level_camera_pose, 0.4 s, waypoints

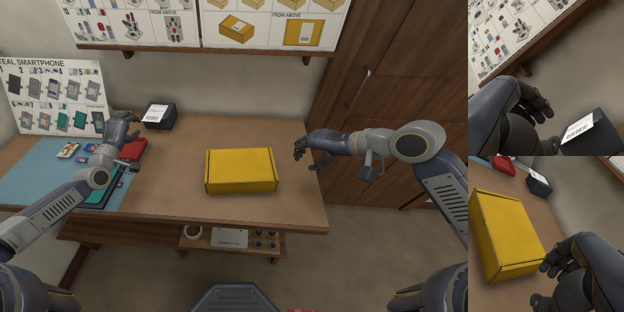R 201 423 334, -15 98 15, -72 -21 66, 30, tips 15 25 125, 21 69 125, 4 69 125, -13 69 122, -27 72 110. L -348 459 523, 9 53 84, -5 85 -53, 24, tips 15 -27 124, 21 -66 125, 4 -67 125, -12 -67 122, -28 -69 109. Base. Head 0 50. Camera 585, 0 77 64, 100 0 0
R550606334485598515428479566030t500500500i500500500m500500500r500500500l500500500 L413615381509553584495585447024t500500500i500500500m500500500r500500500l500500500 B500500500 E500500

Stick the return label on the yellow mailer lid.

L414623393509553585494585448024
